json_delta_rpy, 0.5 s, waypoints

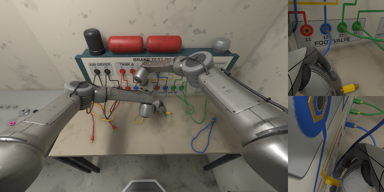R 765 -9 96, 41 39 -82, -2 -90 -43, 10, tips 17 32 122, 18 69 124, 7 47 80, -11 43 71. L 601 -155 35, -4 -59 -81, -100 7 0, 11, tips 17 -31 122, 18 -71 124, 6 -47 80, -11 -43 71. Base. Head -1 47. Camera 137 0 704, 68 -1 -74, -1 -100 0

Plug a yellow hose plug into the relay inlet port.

{"right": {"position": {"x": 0.1, "y": -0.1, "z": -0.4}, "thumb": {"thumb_x": -0.1, "thumb_y": 0.2, "thumb_z": 0.0}, "index": {"index_x": -0.8, "index_y": -0.3, "index_z": -0.1}, "middle": {"middle_x": 0.0, "middle_y": -0.1, "middle_z": -0.7}, "ring": {"ring_x": 0.0, "ring_y": 0.2, "ring_z": -0.5}}, "left": {"position": {"x": 0.4, "y": -18.6, "z": -16.1}, "rotation": {"roll": 0.0, "pitch": -0.4, "yaw": 0.4}, "grip": 0.10, "thumb": {"thumb_x": 0.1, "thumb_y": 0.1, "thumb_z": 0.0}, "index": {"index_x": -0.1, "index_y": 0.0, "index_z": -0.1}, "middle": {"middle_x": -0.1, "middle_y": 0.0, "middle_z": 0.1}, "ring": {"ring_x": -0.1, "ring_y": -0.2, "ring_z": -0.5}}}
